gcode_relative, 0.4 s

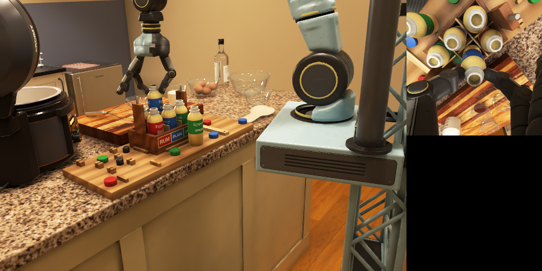R 596 -26 212, 4 2 -100, 87 49 5, 26, tips 0 -26 175, 30 107 171, 0 23 177, -30 95 176. Camera -44 982 470, 40 -85 -34, -91 -41 -5

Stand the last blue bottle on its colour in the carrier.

G91 G1 X-0.4 Y-0.6 Z-45.8 A0.0 B0.0 C0.0 S10.9
